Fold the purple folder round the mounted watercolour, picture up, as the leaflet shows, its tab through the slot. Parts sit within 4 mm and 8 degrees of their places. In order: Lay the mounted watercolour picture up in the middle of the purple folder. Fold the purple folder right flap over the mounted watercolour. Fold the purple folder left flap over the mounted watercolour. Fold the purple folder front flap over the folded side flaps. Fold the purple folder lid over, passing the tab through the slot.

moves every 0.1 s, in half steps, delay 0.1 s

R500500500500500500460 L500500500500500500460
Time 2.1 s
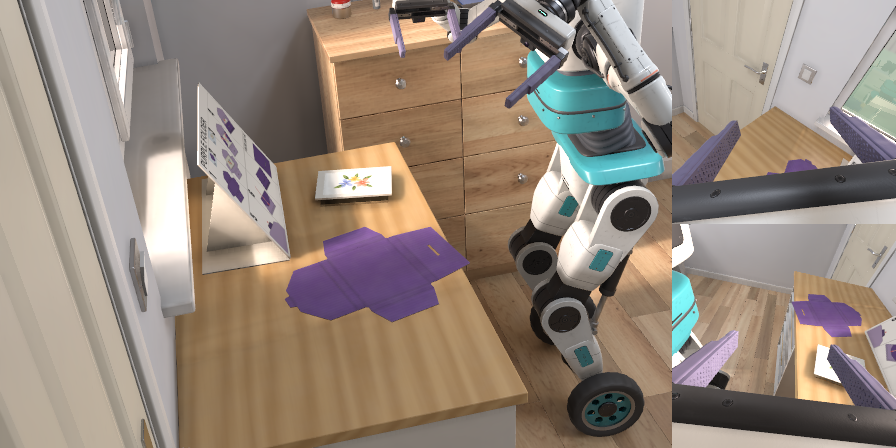C532 R539700747509548413401493486128e569721843 L545650592423534445436458564128e632687600

R478498501501498508460 L490528507503508497460
R442496502503494523460 L476574515509522491460
R421498500503490531500 L468604523514532492500
R420502498504490533500 L473610532516534493460
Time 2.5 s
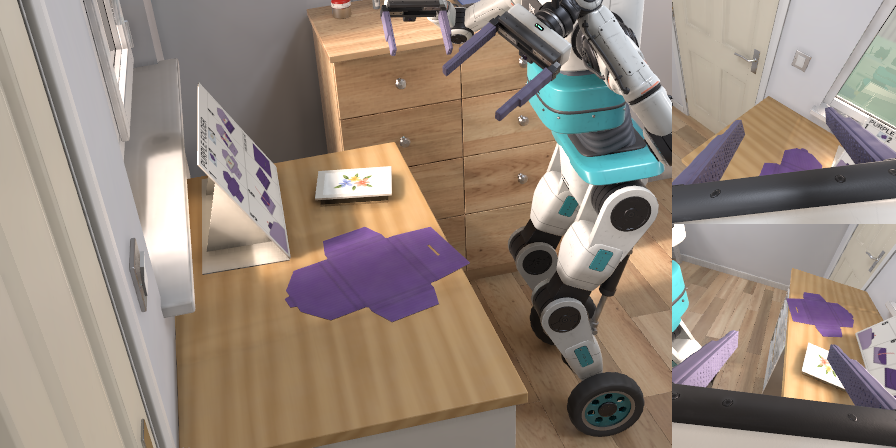C532 R531699748507550414403482482128e567720841 L541661595420539455441457568105e634692601

R425508498504492533500 L479606542517534495460e531580530
R429512498504492533500 L482602549521534497460e533576536
R432518495502490534500 L481596556523532498460
R435522492502490534460 L481588565524530500464
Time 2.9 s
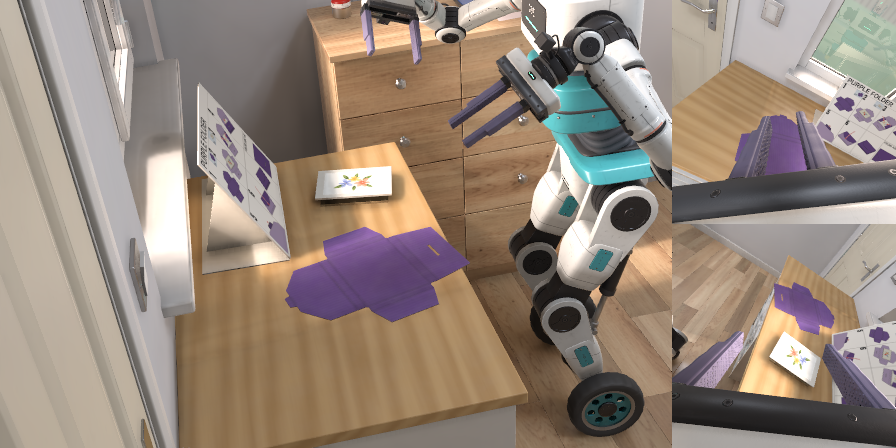C532 R515701747501553415412460474103e560717835 L537684604413546483458448575026e640710607

R441528491504492533460 L478576578523530503500
R447532489505492535460 L475564587521532504500
R450538487505492535466 L470552596521532502500
R452544486504492533500 L467540604518532501500
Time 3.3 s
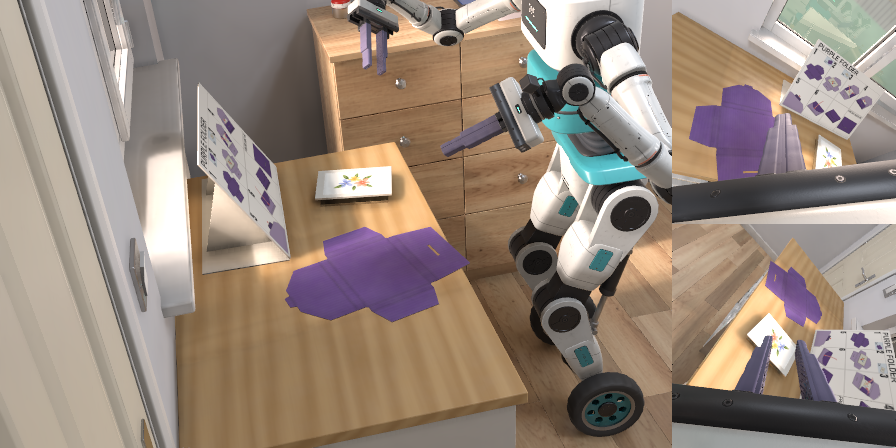C532 R502707745493554416428440467023e558717831 L531699622411545511476435573000e643722615

R458550484504490533500 L469530608515534500500
R462554479504490533500 L471522611510534498500e477484484
R466558478502492534500 L473514612505536498500e470470472
R470562476502490534500 L478508614501536497500
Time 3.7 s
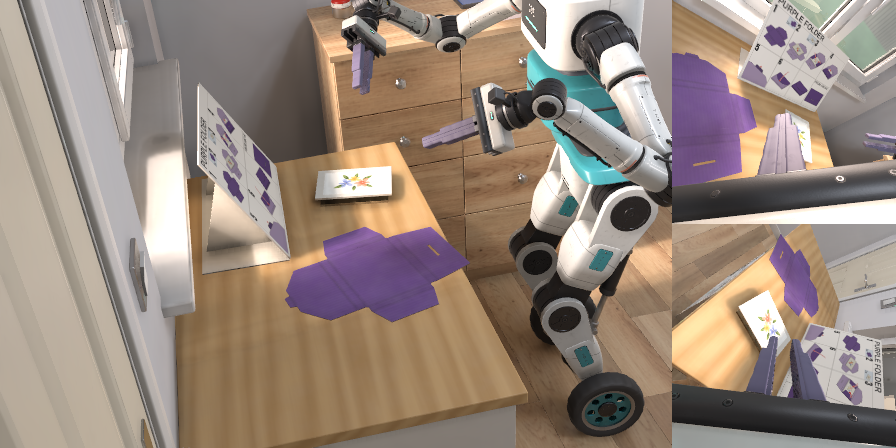C532 R493719740486554417447425460019e558720828 L524706646418543537494429570000e640723615

R474570476504490533500 L484504612494536496500
R480574474504490533500e522538481 L489504608489536496500
R484570474504492529500e524536481 L495504588487530495500
R490556478502494523500 L501504561487522495500
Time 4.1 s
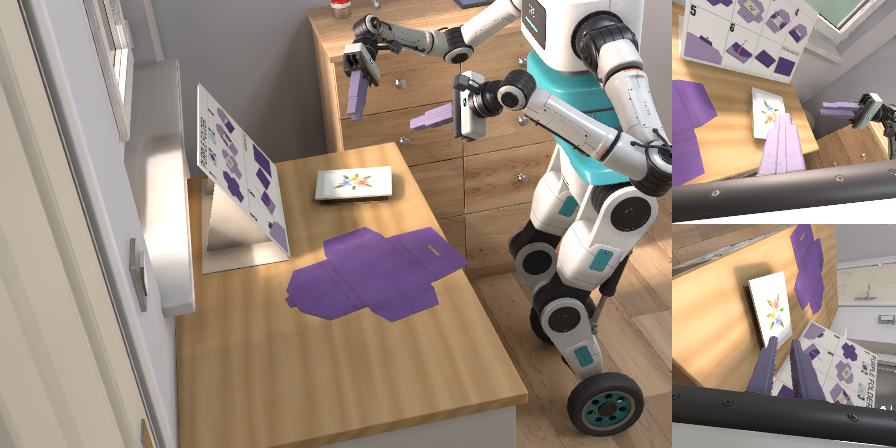C532 R488734735479551417471416455019e562728825 L521707669432548555510432572000e630711606

R494548481503496521500 L502504545488518497500e469430479
R495550483502496519500 L502506539486516498500e462456488
R496556480502494519500 L502506534483516497500e448494501
R498562477503494521500 L503508531481516496500e432528515
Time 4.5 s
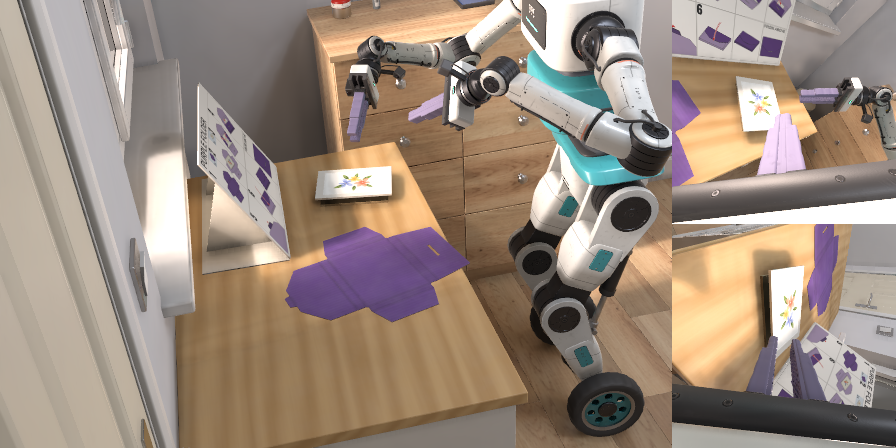C532 R487745731475549416486413453019e566733822 L522708679440556558518439578000e622696601

R499558478503494521500 L504508529482514495500
R501532488 L503506516489508496500
R501508497
hold
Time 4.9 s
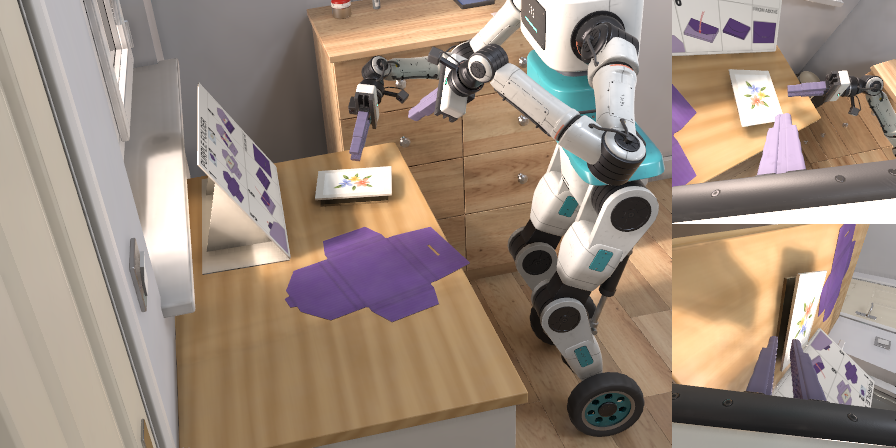C532 R487755727473547416498412452019e570738819 L522710684447564556523447582000e610701604

hold
R498514475
R496524451
R496518447
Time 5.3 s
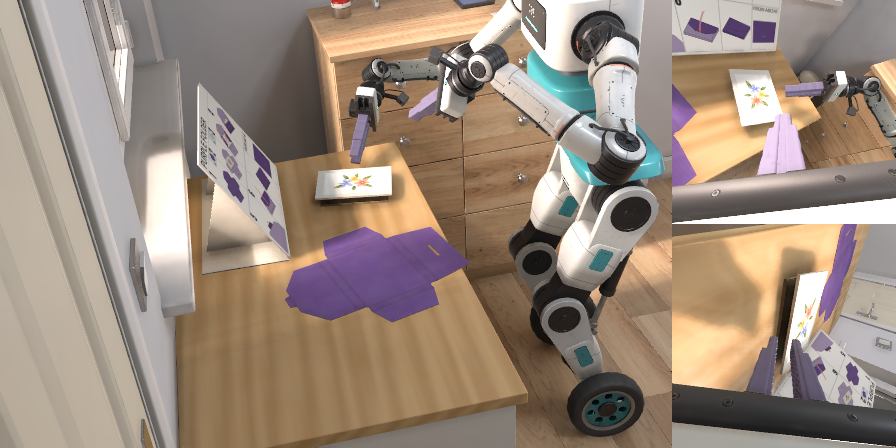C532 R487757723473547416497413452019e569738818 L522710684447564556523447582000e610701604

R497506458
R499502468
R499502474
hold
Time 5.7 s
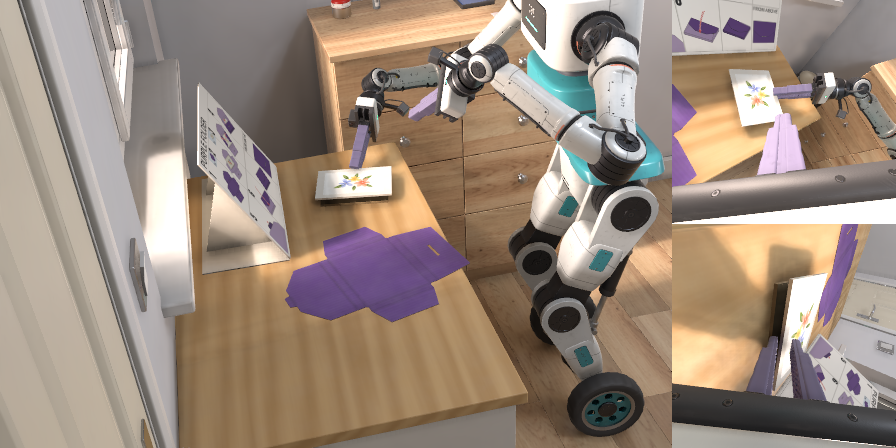C532 R486758715473547416497413452019e567738811 L522710684447564556523447582000e610701604

R500502496
hold
R500502500500500500481
hold
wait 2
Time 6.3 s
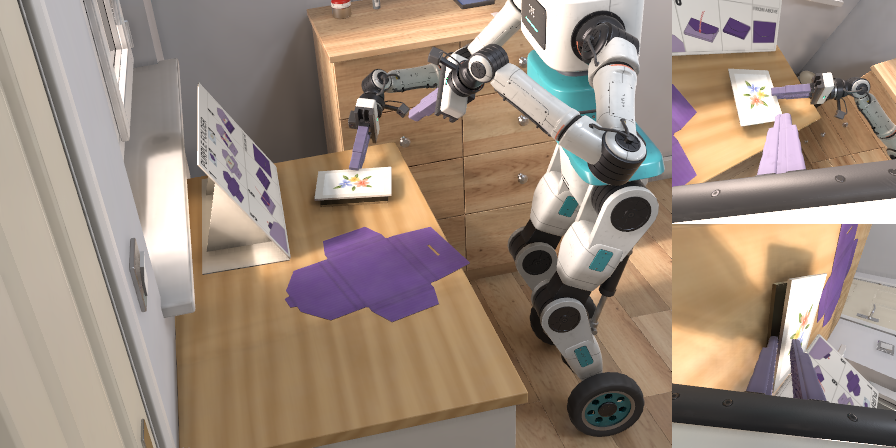C532 R486758714473547416497412452019e567738810 L522710684447564556523447582000e610701604

hold
hold
R500506500
R500502500
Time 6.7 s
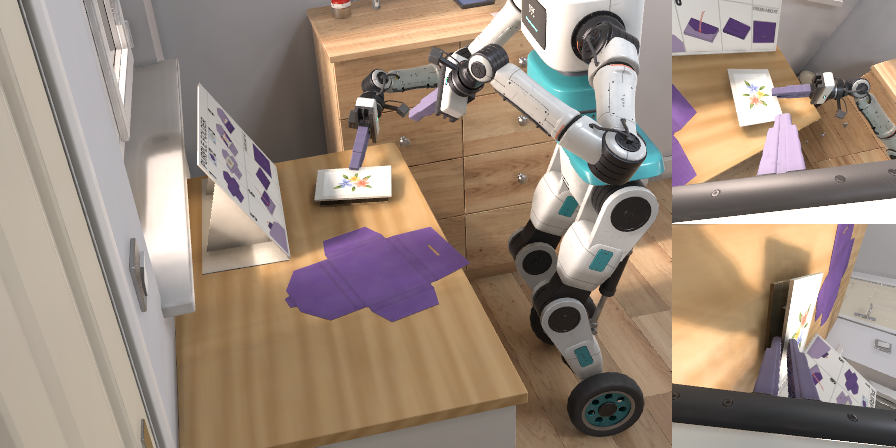C532 R486758714473546415497412453010e567738810 L522710684447564556523447582000e610701604

R500494500
R500484500
R500468500
R501446502e486484502
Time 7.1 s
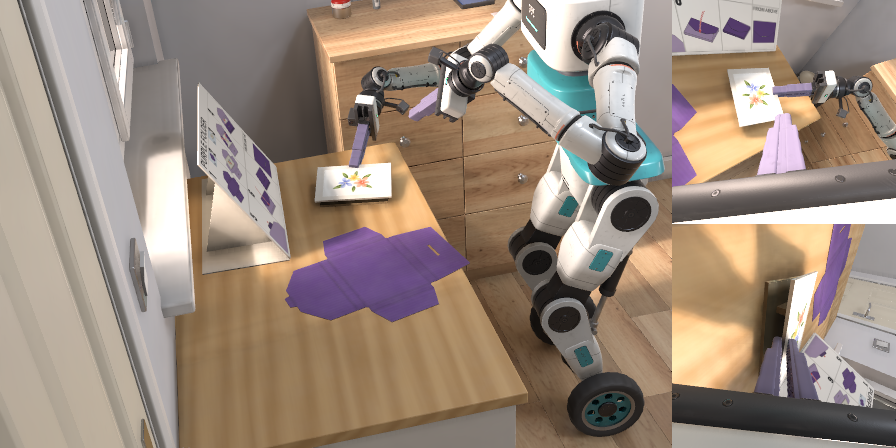C532 R486756714473546415497412453008e567737811 L522710684447564556523447582000e610701604

R500440504
R499452503
R499452507504506500500
R499446522507520497500
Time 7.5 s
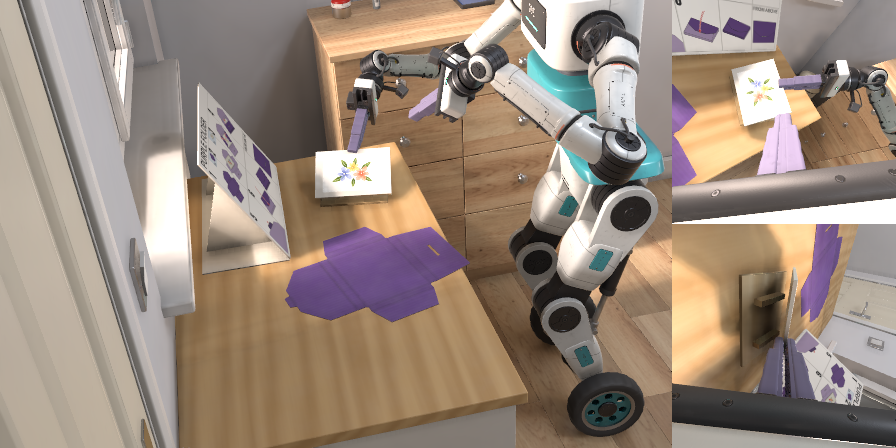C532 R486744714472547416497412452004e564734811 L522710684447564556523447582000e610701604

R499440533509530496500
R499444533509532496500e491490510
R498452529511530495500e488490499
R499456527511530495500
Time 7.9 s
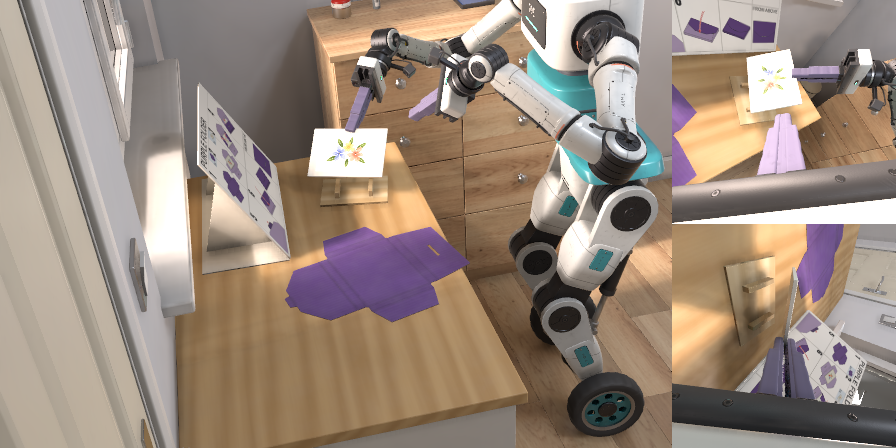C532 R486733720459554427485416447004e562731815 L522710684447564556523447582000e610701604

R498462525511532495500
R499468522510532493500
R498474521510532493500 L500500500
R497480519511532495500
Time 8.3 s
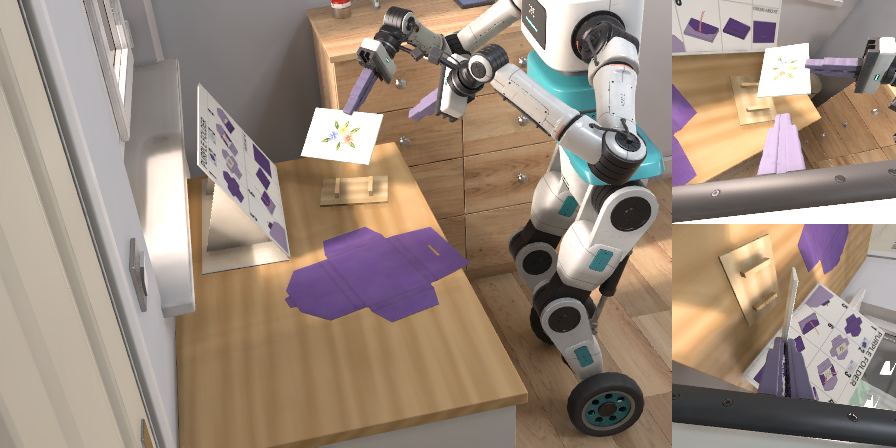C532 R485724726445561443469422446004e558728813 L522710684447564556523447582000e610701604

R499486513509532496500
R499492512511532495500e477472477
R500496509509524496500e477470488
hold
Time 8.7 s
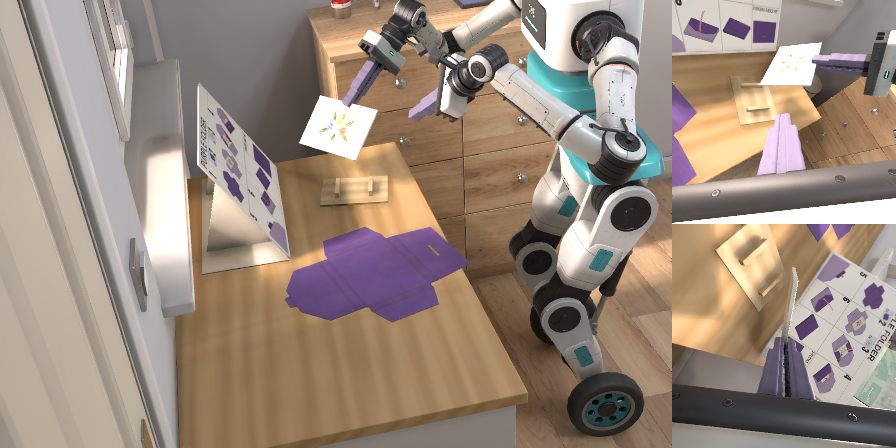C532 R485721729436567463453428449004e553722807 L522710684447564556523447582000e610701604

R501500502500502500500
hold
hold
B500500503
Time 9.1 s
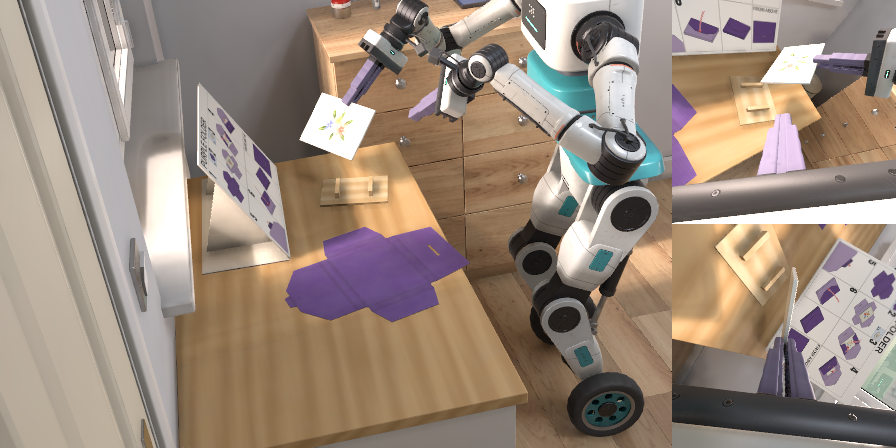C532 R485721730435569468450429450004e551720807 L522710684447564556523447582000e610701604

B500500512
B500500524
B500500537
R500500496 L501500497 B500500549
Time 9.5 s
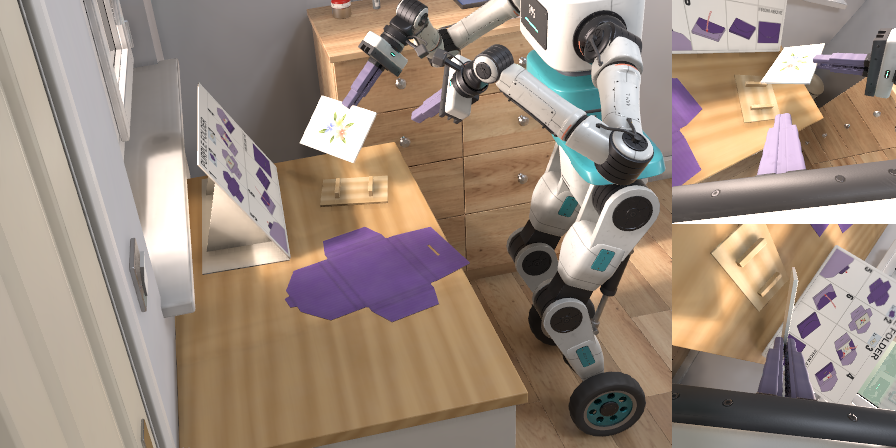C532 R485721724436568465452429449004e549720804 L524710680445564554520447582000e615701603

B500500558
R501498497 B500500566
L502500499 B500500571
B500500575
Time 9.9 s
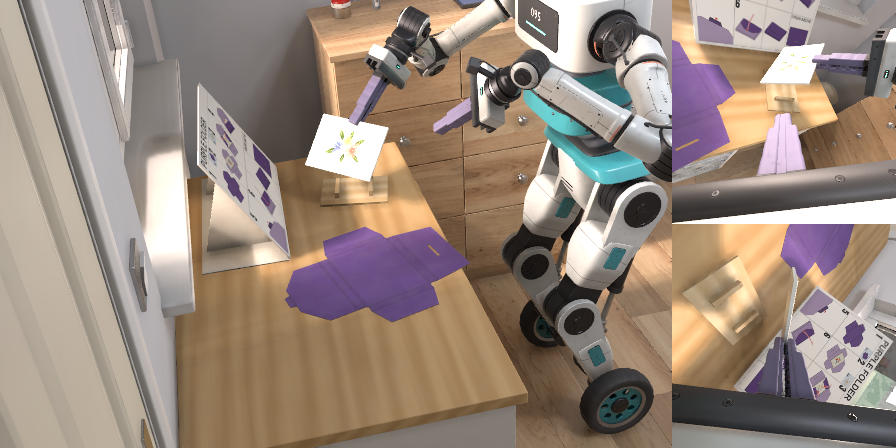C532 R490721699443569455461429441004e539720788 L536710662437564544506447585000e638701602

B500500576
B500500574
B500500570
B500500565
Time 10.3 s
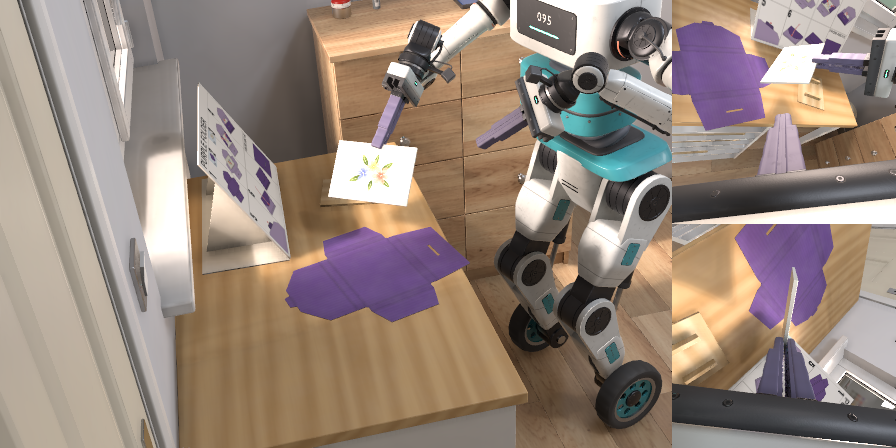C532 R503721667454569443476429434004e530720765 L556710642428563529486447584000e669701607

B500500557
B500500547
L498500501 B500500536
R498500501 B500500524
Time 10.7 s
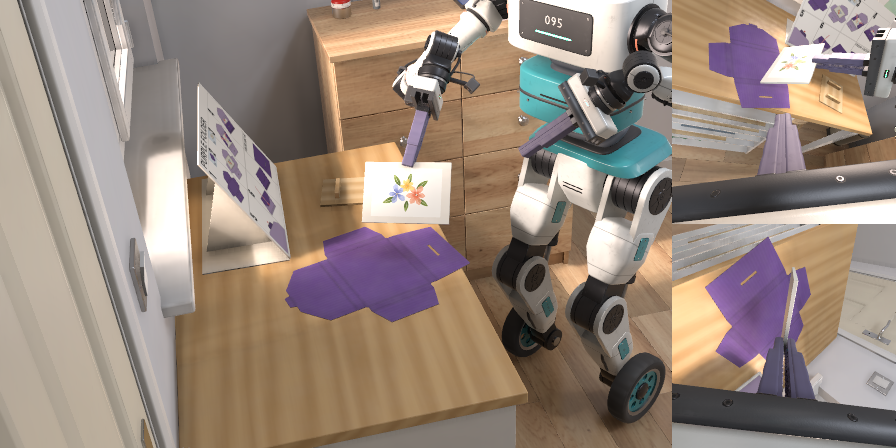C532 R517721646465569436488429431004e527720747 L574710630424563516472447580000e692701615

L498500501 B501500511
R497500503 L496500502 B505500508
B516500518
R499500498 L499502498 B529501534
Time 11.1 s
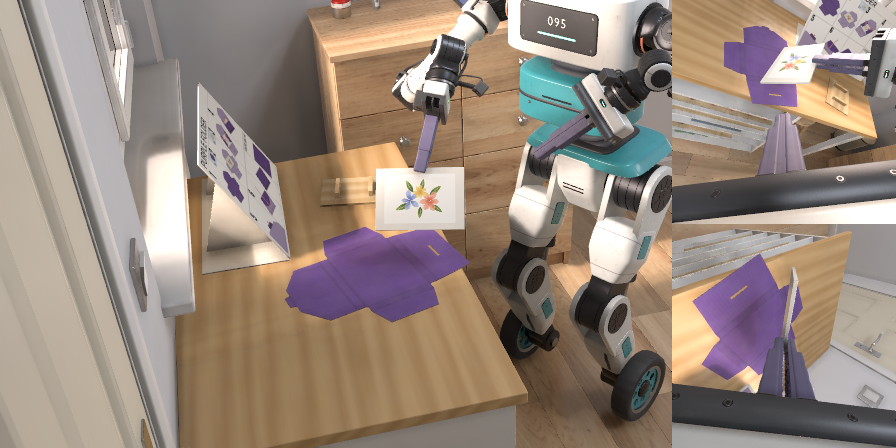C532 R521720640468568434491429430004e526720741 L578709627424563512468447578000e697701617

L500502496500500500500 B541502548
L500502496 B551503559
R501500497 L502500499 B557503567
L501502497 B559503570
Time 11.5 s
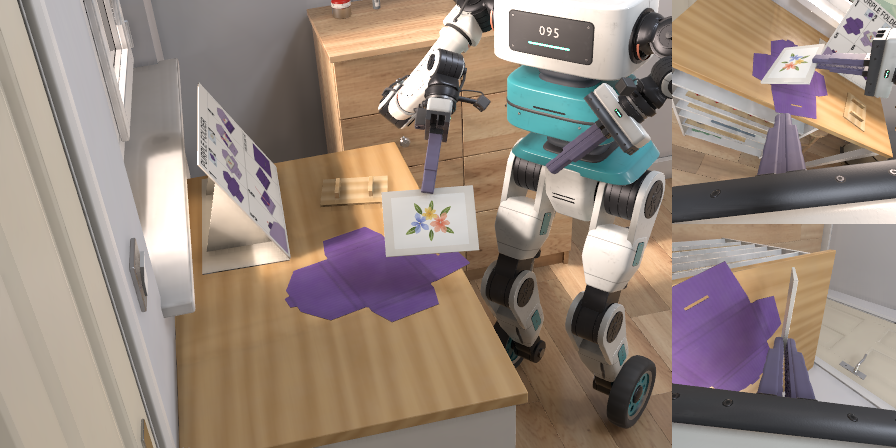C532 R524720614478568431501429430004e515720715 L582709609423563501458447574000e701701615

R504500498 B559504569
B555504565
B548503558
B539502547
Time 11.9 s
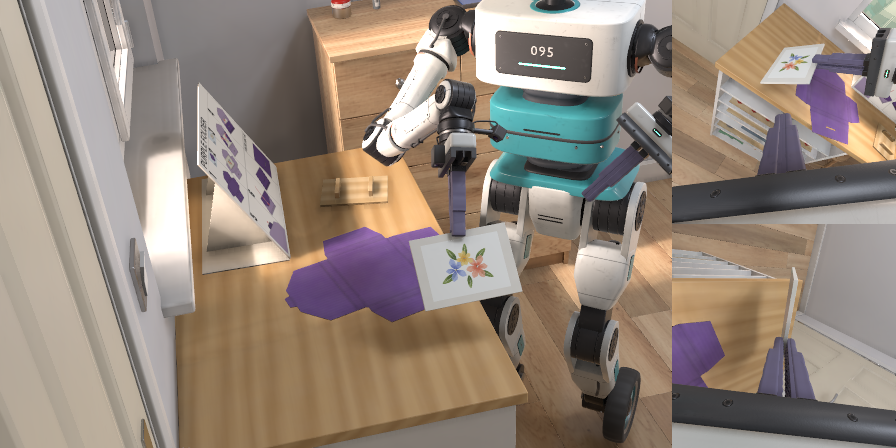C532 R535721574492569428515429431004e505720672 L593710582424563485443447563000e708701613

R499496503 L500498504 B528501533
R497498503 B515500518
hold
R498496505 L497498503
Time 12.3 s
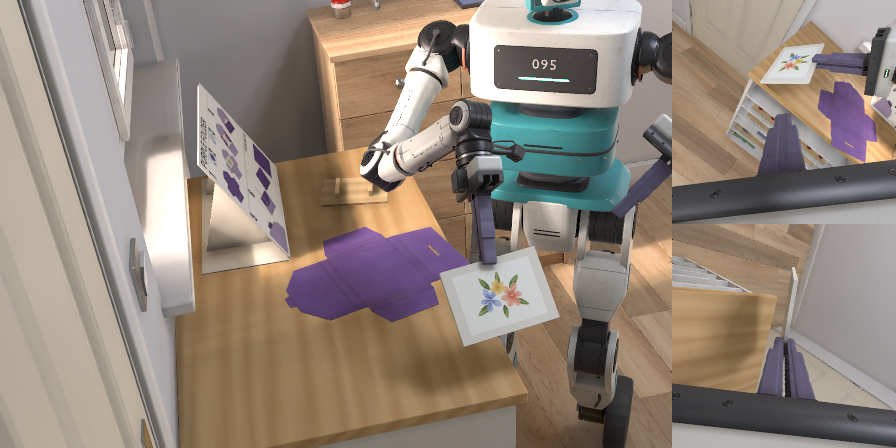C532 R544721555500569427523429433004e504720649 L601710569426564477437447556000e712701613

hold
L499500498
hold
hold
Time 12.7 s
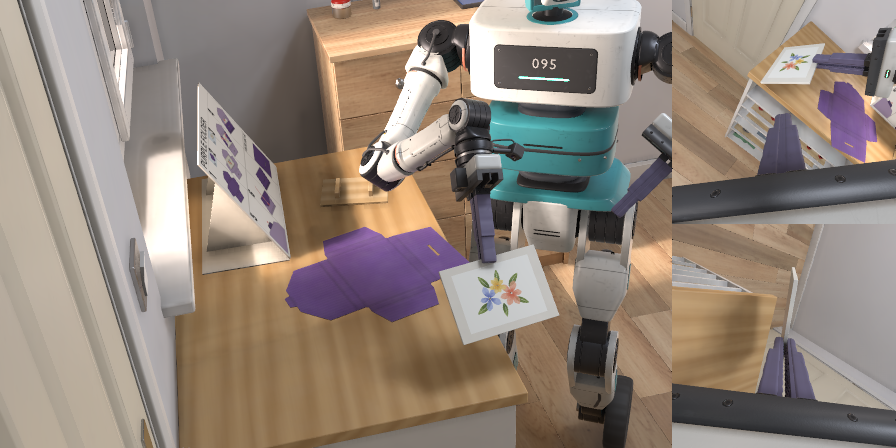C532 R543721556500568427523429433004e504720650 L600710570426564477437447557000e711701613

hold
hold
R486506522496514502500e481496511 L472510501498504496500
R474514544495530502500e465492520 L444520501497510493500
R467520554494534501500e461486521 L429524503496512491500
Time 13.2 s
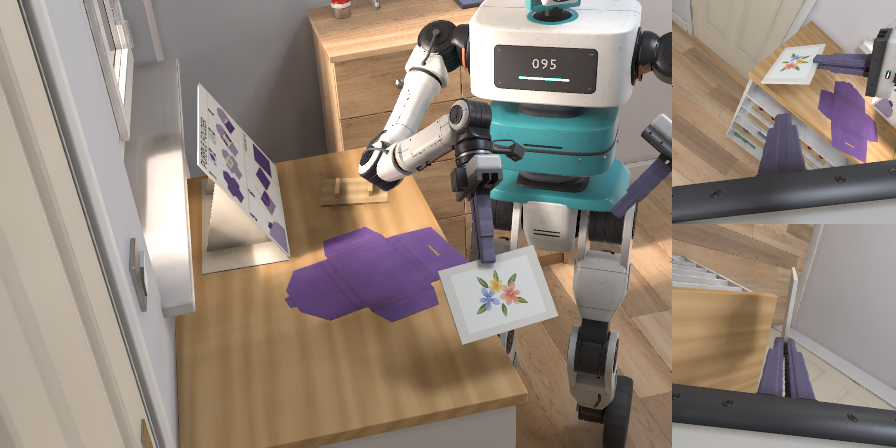C532 R542721558497568427520428433004e502720651 L599711570427564478437448558000e709703611

R467520554494534501500e465482515 L431524502493512490500
R469518553495534502500e471478508 L434524503494512492500
R469518553495536502500e479476503 L435524501494510492500
R467518554495536502500e484476498 L435524501496510491500
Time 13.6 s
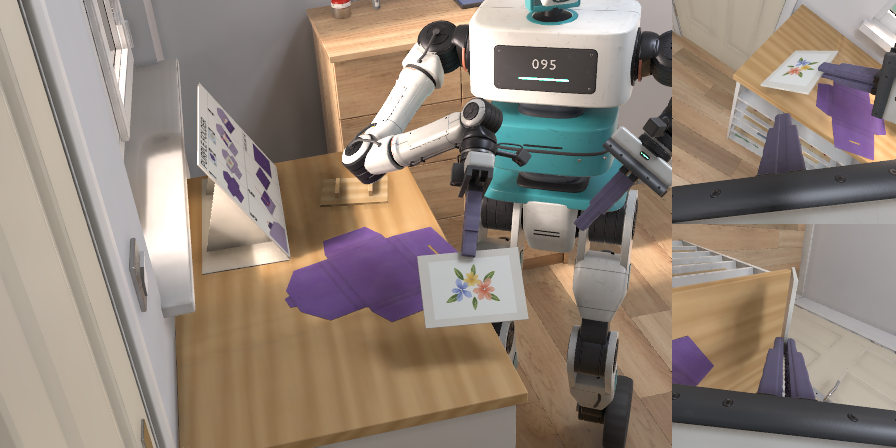C532 R535725570476563426504425434004e494717654 L583716570429568482440454565000e692709599

R470518555495534502500e484470494 L435522502496510491500
R470518551495532502500e485464491 L440520503494510492500
R476514545496528502500e486446484 L444518503495510493500
R479516546496528500500e482388469 L444520503495510493500
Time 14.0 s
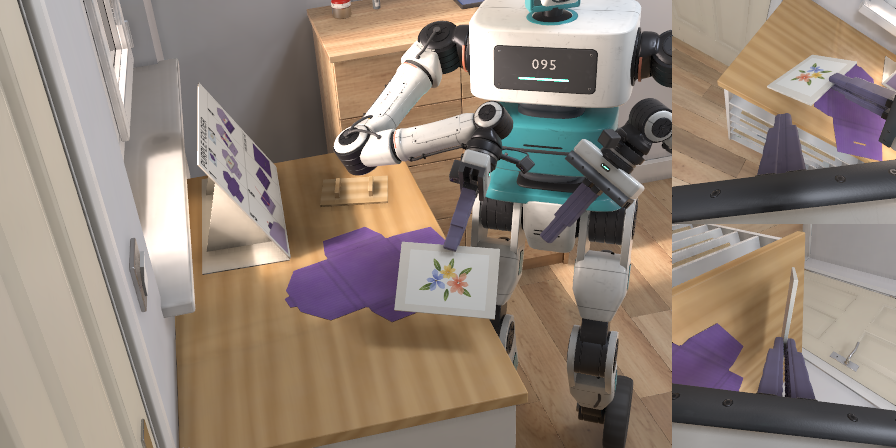C532 R528729581457559432489422439004e491710653 L569721570433573485442461571000e677711592

R473518553496532500500e490344458 L439522501497510493500
R467518558496536502500e514352459 L435524501496510491500
R468518560496538502500e536380462 L435524501494510492500e461496491
R468518560495538502500e545408467 L435524501494512492500e435494492
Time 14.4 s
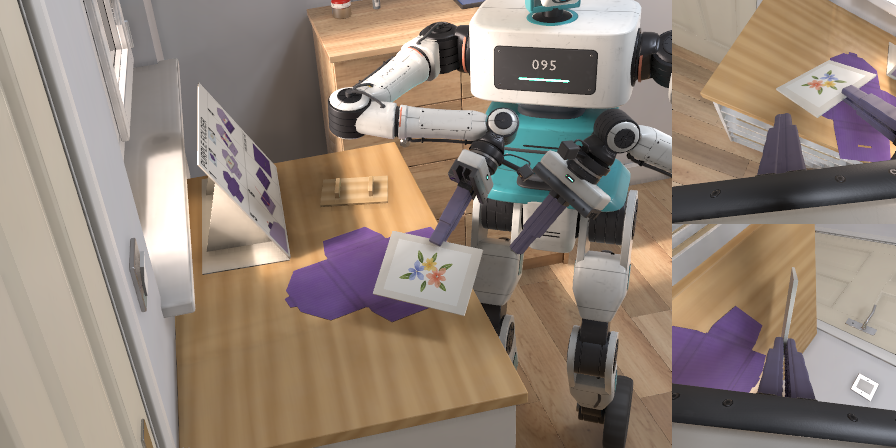C532 R523733592441556441477419446004e490683646 L556726571437577488446467577000e663711589

R469520559494536501500e543430474 L435524501496512491500
R471520559494536501500e540452478 L434522503496510491500
R472518560495536502500e541468480 L435522502494510492500
R475518561495536502500e538482483 L435524501494512492500
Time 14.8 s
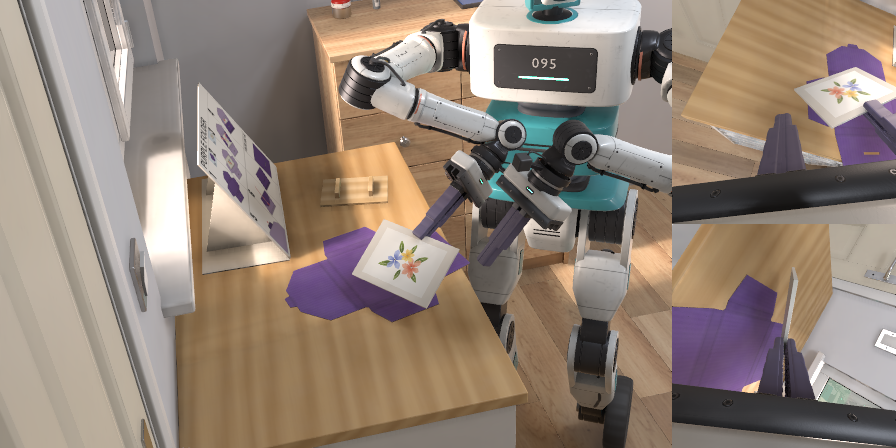C532 R516737605426552457465416458004e499667640 L541731571441580491451473583000e648709587

R474518560493536503500e527490486 L432522499494512492500
R474518560493536503500e521498488 L433522501494510492500
R474518560494534501500e516494493 L435522502494510492500
R482514547496526500500e517492495 L451518502496508495500
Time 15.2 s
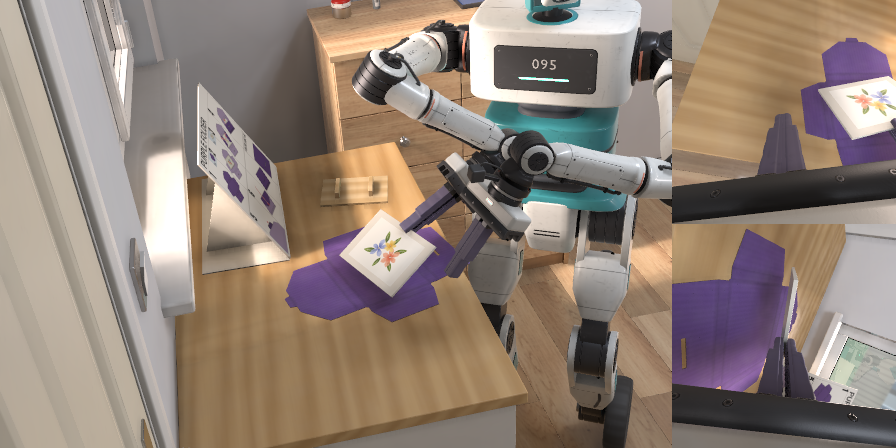C532 R510740619416548476458413473004e505665637 L527736571446584493456480588000e632706588

R493506523498514501500 L476508500497504499500
R500502504
L502498499
hold
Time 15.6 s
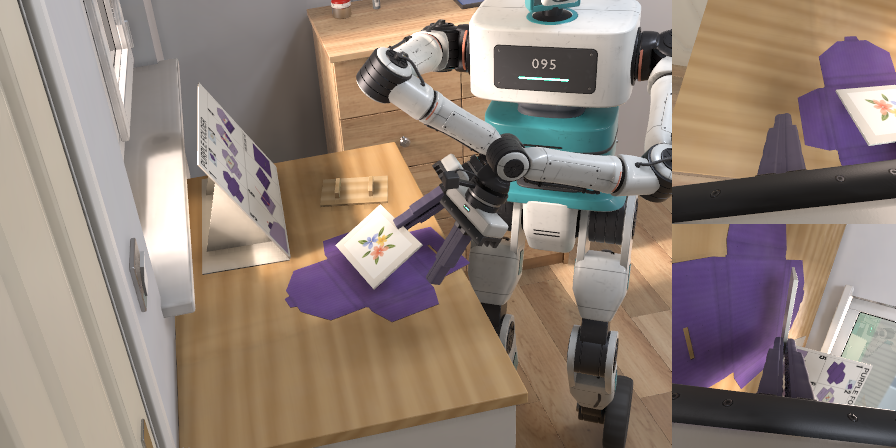C532 R507742625413547485456413480004e507663636 L520738571448585493460483590000e625703590

R497510497e505500498
R491526491e516498493 L500500500
R486534489e518500492
R485528491
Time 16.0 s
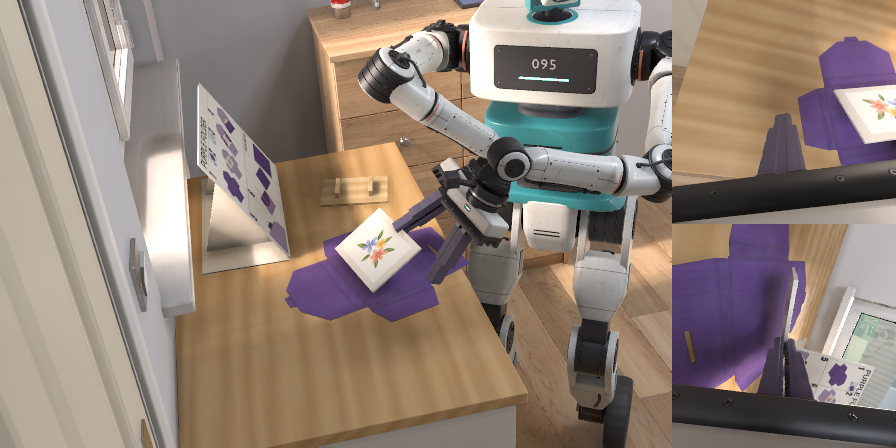C532 R506745624413547485456413480004e509663635 L520738571448585493459482590000e626704590

R489518494500498500520
R495508498
hold
hold
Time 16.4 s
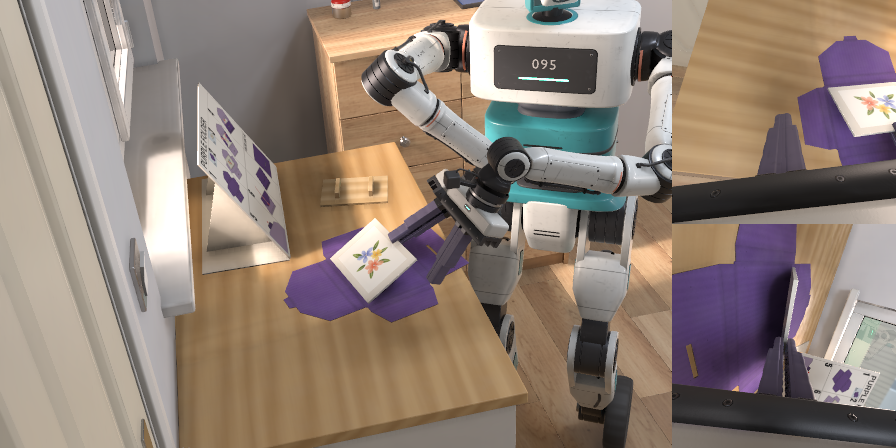C532 R504749623413547485456412480004e509665635 L520738571448585493459482590000e626704590

hold
hold
R503506501503500497500
R505518502506500489500
R508526503506500484500
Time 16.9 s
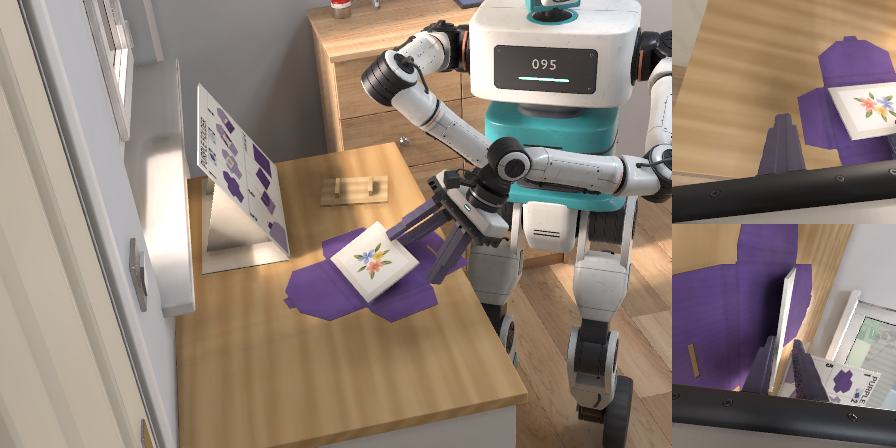C532 R504750623414548485455413479024e509665635 L520738571448585493459482590000e626704590

R508528503506500484500
R505528502508500483500
R504526500508500483500
R505522502510500478500
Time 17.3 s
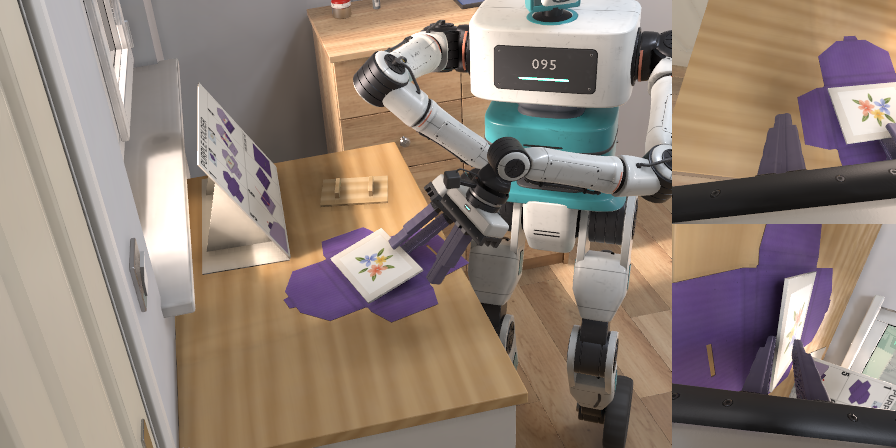C532 R506756623420559488445420475024e505665637 L520738571448585493459482590000e626704590

R509516505514500472500
R514510507514500468500
R517506508516500467500
R522498510514500468500
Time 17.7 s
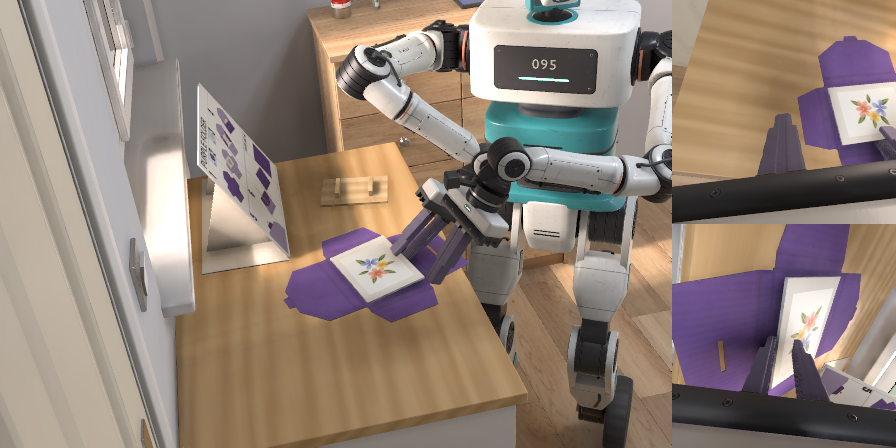C532 R508760624433574494431435468024e496663643 L520738571448585493459482590000e626704590

R529488511513500470500
R531468515512500477500
R525440513506500489500
R508438514497508497540
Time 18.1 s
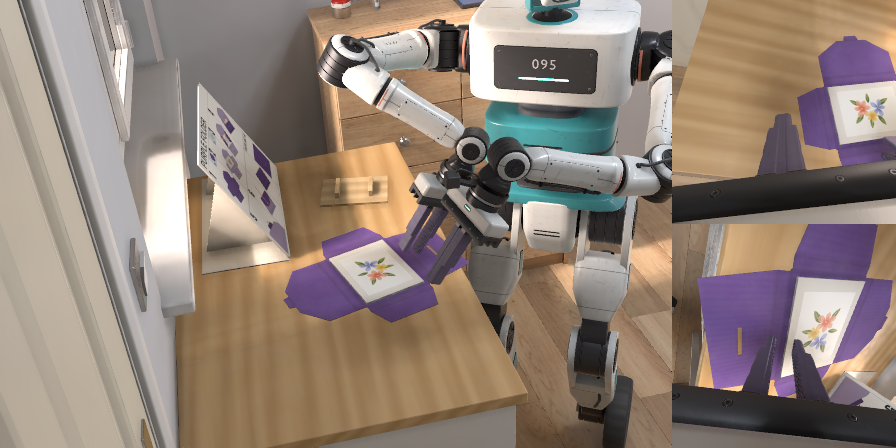C532 R513756627451587502419455462024e488659651 L520738571448585493459482590000e626704590

R485458520490522498540e479470538
R467478525488534497540
R463486525485536496540
R464488522483536497540
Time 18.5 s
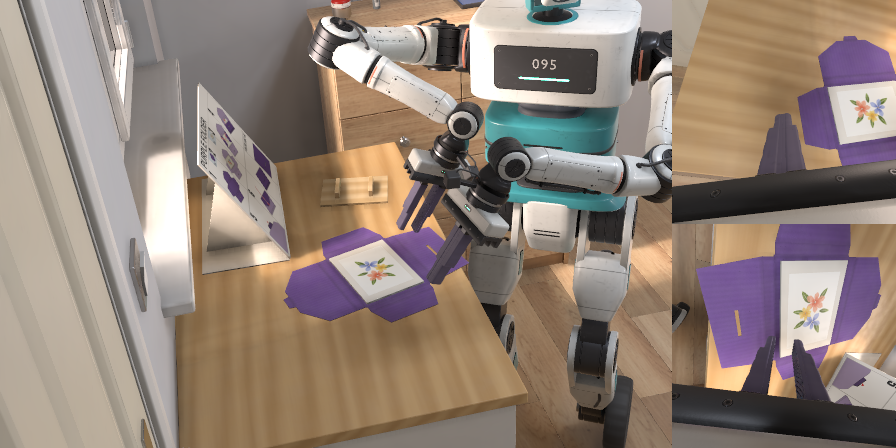C532 R511747631454589504413456477034e483653660 L520738571448585493459482590000e626704590

R464488522484536498540
R463490521486536498540
R464494518485534496540
R463496516485534496540
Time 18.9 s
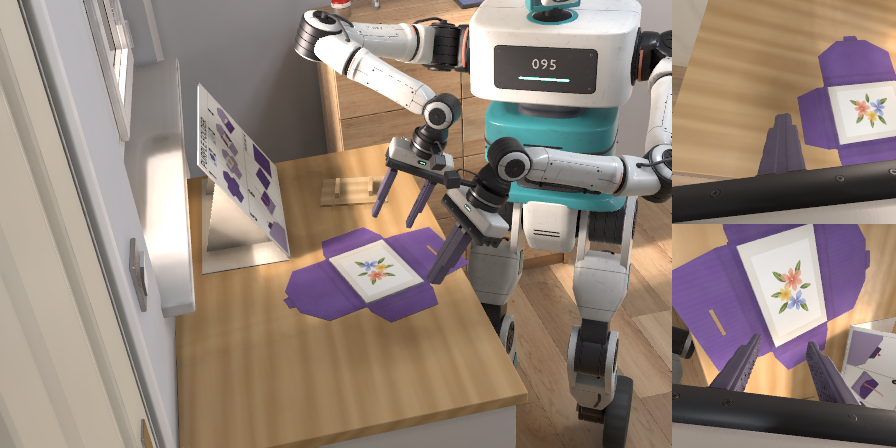C532 R504744636458590505410457506074e475654672 L520738571448585493459482590000e626704590

R464498514485534496524
R466500513486536498500
R465502511484536498500
R465504509483534497500
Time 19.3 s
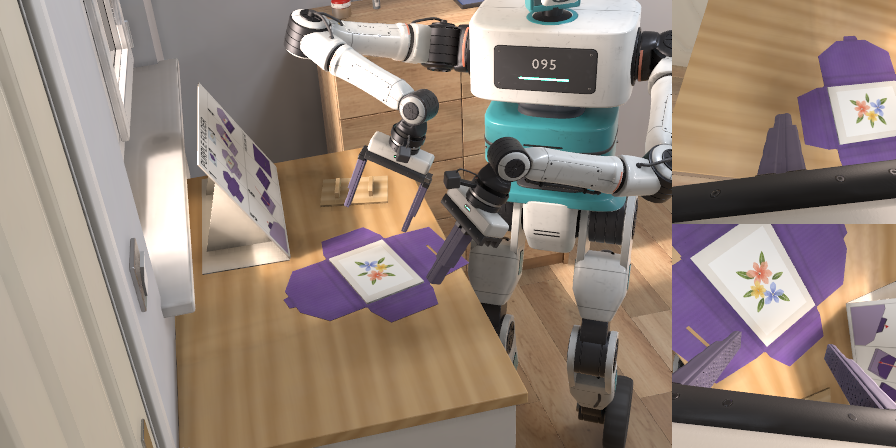C532 R496744639462592505414463535120e470657684 L520738571448585493459482590000e626704590

R465506509485534496500e481532552
R464510507486534498500 L492508517
R465512505484534498500 L478522545
R465514505483534497500 L466534566
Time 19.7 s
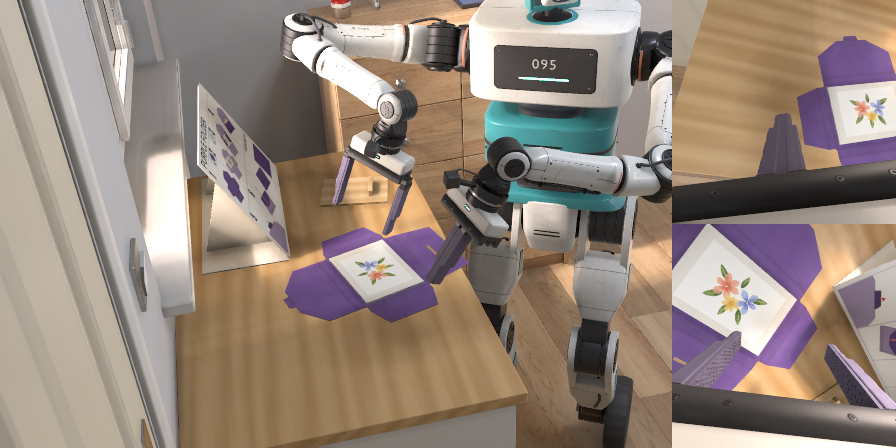C532 R489745641466594503424470557120e466663695 L520738571448585493459482590000e625704590

R464516503485536496500 L465540570
R465518500485536496500 L466544567
R466520498483534497500e496534535 L468550562
R466522498483534497500e498528534 L472558556
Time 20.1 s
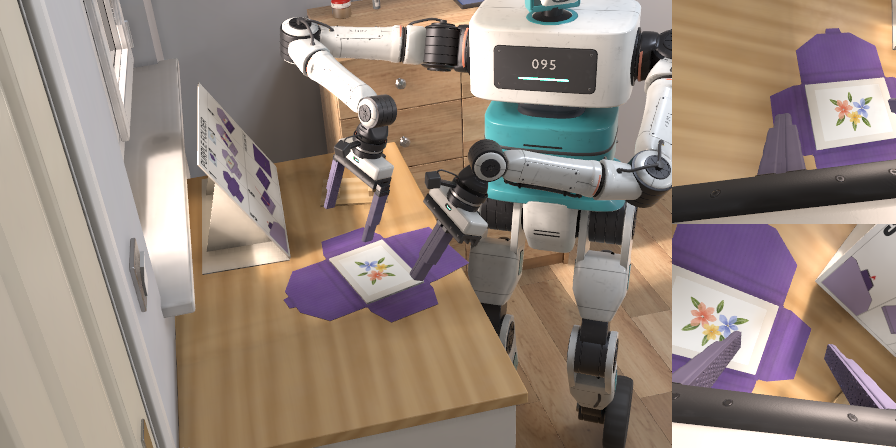C532 R481748641469595501442480579120e464668704 L513746585448585493459483590000e620709595

R464526498483534497500e501520526 L478568545500500500500
R464526494483534497500 L490562526
R466530493485534496500 L499540512
R465532491485534496500 L503526503
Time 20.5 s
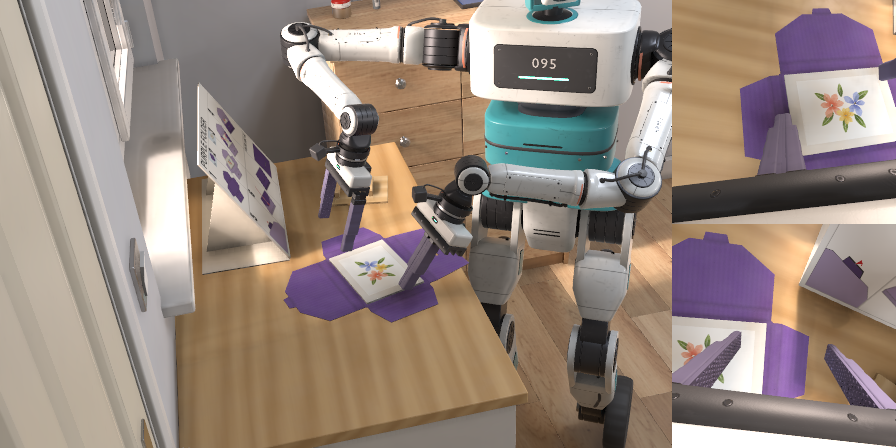C532 R473754641472596496467494594120e464673711 L508760596448585493459483590000e617715600

R465532489483534497500 L506522499
R472526491488526497500 L506528499
R487514495496512500500
R497504497
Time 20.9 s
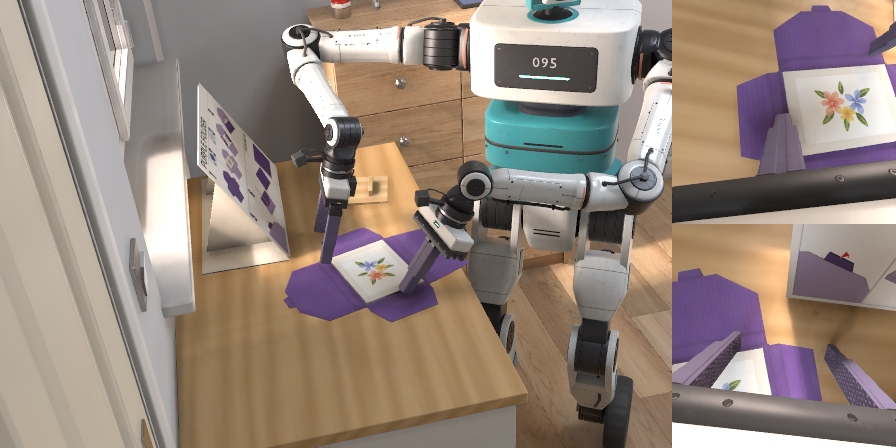C532 R466760639473596493490505599120e464675713 L508762597446584493460482590000e618717600

R499502498500500500500
hold
R503494497503492501500 L506526499
R511482495506480504500 L506524499
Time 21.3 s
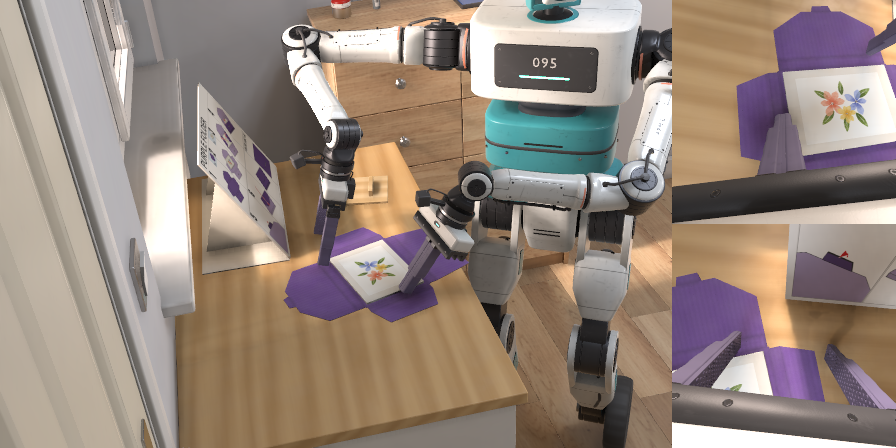C532 R466761639473596493492505600120e464676713 L508762597446584493460482590000e619717600

R526480489511472506500 L504522500
R543486483511468506500
R560496478511468506500
R578506474511468506500e504478420
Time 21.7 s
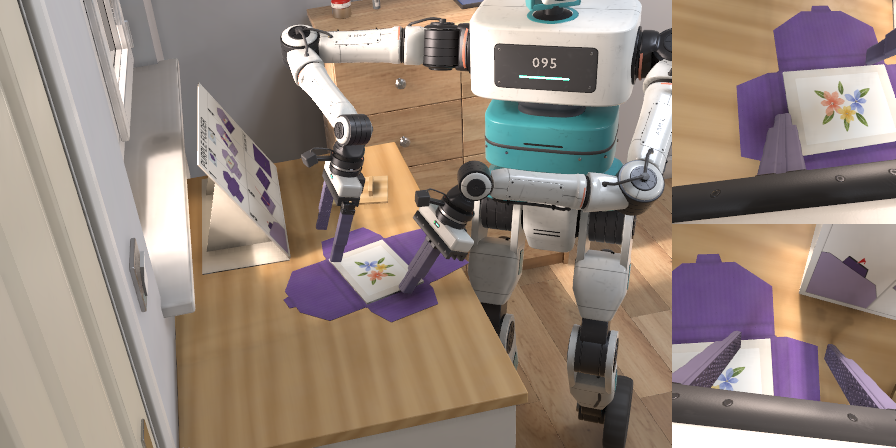C532 R471757637471595494473498596120e463674708 L508762597446584493460482590000e618717600

R566516477509476505500e507482422
R534524487
R508524499
R501512502
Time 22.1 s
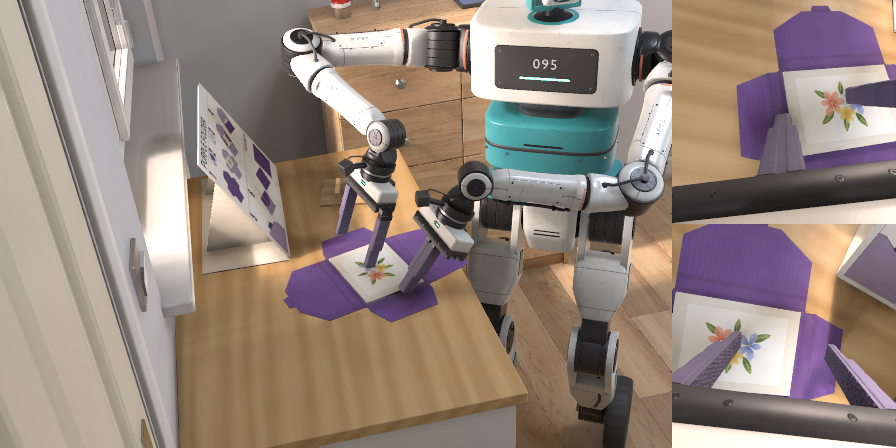C532 R484760632468594494458491590120e464671694 L508762597446584493460482590000e618717600

R502506504
hold
R502502504
R499498503
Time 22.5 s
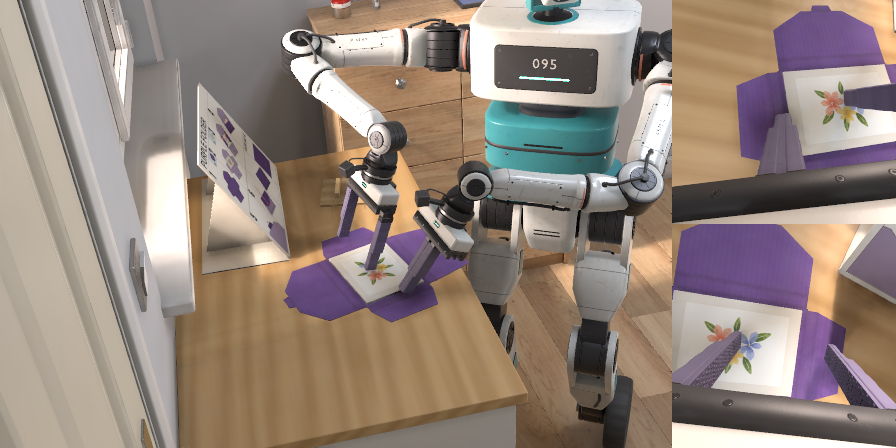C532 R484761633468594493458492590120e464672694 L508762597446584493460482590000e618717600

R498490501
R497482499
R476482506499506498500
R438486514496518495500
